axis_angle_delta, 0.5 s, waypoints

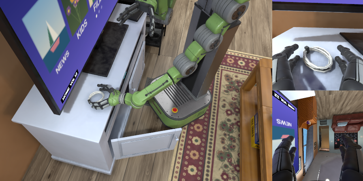R 474 64 1193, 78 52 -34, -55 83 0, 126, tips 18 -74 147, 18 74 147, -18 74 147, -18 -74 147. L 702 15 751, 68 -69 -24, -71 -70 0, 106, tips 18 62 147, 18 -61 147, -18 -61 147, -18 61 147. Camera 854 715 1821, -28 -48 -83, -86 50 0

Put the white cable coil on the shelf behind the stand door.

right position: 0.0 0.0 0.0; thumb: 0.0 0.0 0.0; middle: 0.0 0.0 0.0; ring: 0.0 0.0 0.0
left position: 0.0 0.0 0.2; rotation: 0.51 0.86 -0.11 0.2; gripper: 5.4; thumb: 0.0 -2.4 0.0; index: 0.0 3.2 -0.1; middle: 0.0 3.2 -0.1; ring: 0.0 -3.3 0.0
